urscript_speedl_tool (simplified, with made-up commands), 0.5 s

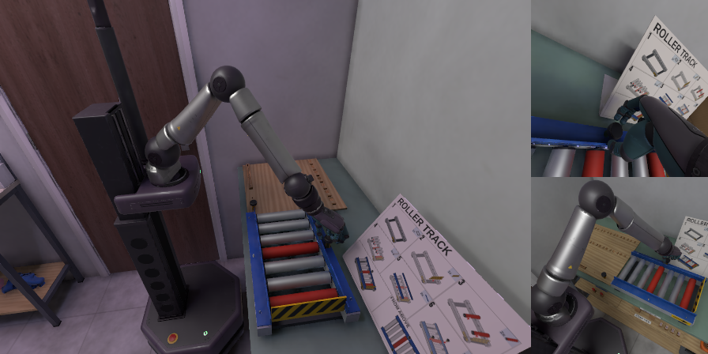R 192 633 593, 0 100 0, 97 0 -24, 36, tips 15 21 125, 24 72 125, 7 73 125, -10 40 66, -22 40 58. Base. Camera 745, -2 55 84, 100 3 0

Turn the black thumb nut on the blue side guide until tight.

speedl(in_tool([0.003, 0.003, 0.002, 0.01, 0.00, -1.95]), a=5)
rq_move(161)
set_thumb([0.000, 0.000, 0.000])
set_index([0.000, -0.005, 0.000])
set_middle([0.000, -0.004, 0.000])
set_ring([0.000, 0.000, 0.000])
set_little([0.000, 0.000, 0.000])
set_base([0.000, 0.000, 0.000])
